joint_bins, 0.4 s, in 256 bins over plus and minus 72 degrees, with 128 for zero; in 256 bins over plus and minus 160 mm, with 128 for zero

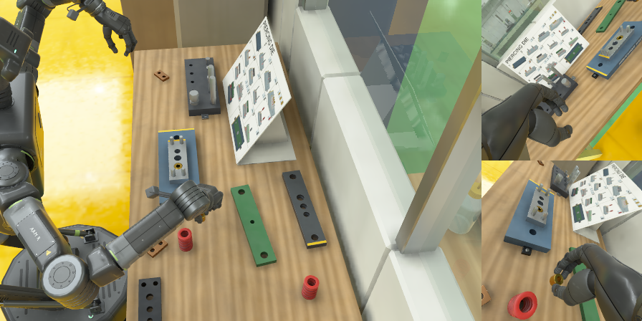R joints 91 69 -70 93 110 -74 -38, 501 -330 85, 0 -1 -100, 50 87 -1, 15, tips 15 31 125, 24 61 126, 6 60 126, -9 41 57, -22 41 52. L joints 135 78 -86 126 104 -84 27, 372 272 222, 0 1 -100, -90 43 0, 23, tips 15 -28 125, 24 -66 125, 7 -66 125, -10 -40 66, -21 -39 59. Torso joints 198. Base. Camera 384 -1108 1163, 19 65 -74, 97 -26 1

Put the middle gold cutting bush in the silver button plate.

138 111 123 146 116 134 165 1 128 128 128 128 128 128 128 128 128 128 130 127 128 128 128 128 128 128 128 128 128 128 63 128 128 128 128 128 128 128 128 128 128 128 128 128 128 128 128 128 128 128
